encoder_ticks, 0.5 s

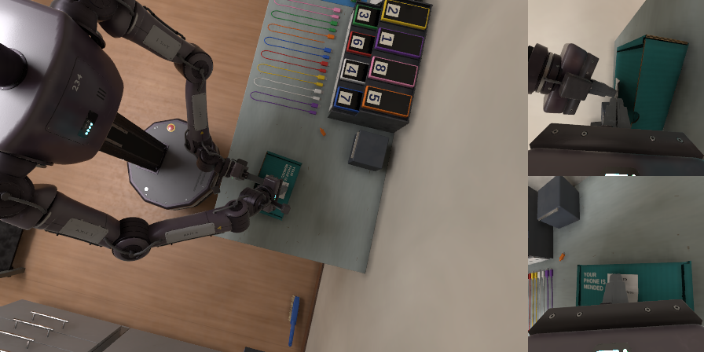R joints 44 11 -57 55 -38 -27 91, 626 18 82, 39 39 -83, 9 -92 -39, 0. L joints 38 8 -116 58 67 -48 -28, 550 15 85, 97 -1 -23, -23 1 -97, 0. Torso joints 927. Base. Camera 597 -86 1246, -4 10 -99, 94 34 -1
2548,2179,1394,2675,1614,1736,3080,0,2480,2140,733,2708,2807,1507,1734,0,927,0,0,2048

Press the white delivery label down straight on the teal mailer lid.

2549,2176,1393,2666,1617,1739,3077,0,2480,2143,730,2715,2814,1505,1728,11,926,0,0,2048
